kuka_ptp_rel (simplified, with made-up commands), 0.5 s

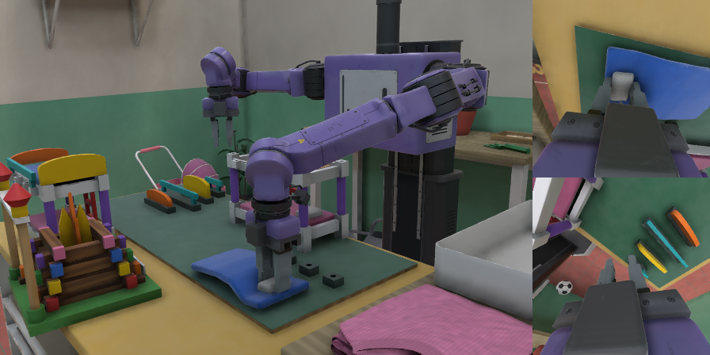R joints 86 69 106 122 -41 -125 44, 420 -260 194, 0 1 -100, 80 -60 -1, 27. L joints 93 26 63 51 -46 -86 49, 651 258 42, 0 0 -100, 4 -100 0, 35. Torso joints 683. Base. Camera 1152 918 440, -58 -78 -25, -80 60 -3

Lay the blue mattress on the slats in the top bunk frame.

R: PTP_REL {A1 -10.62, A2 18.78, A3 -2.91, A4 2.53, A5 -16.07, A6 19.24, A7 -54.62}
L: PTP_REL {A1 -0.04, A2 -0.04, A3 0.02, A4 -0.10, A5 0.02, A6 -0.02, A7 -0.05}
L: GRIP(27.7)
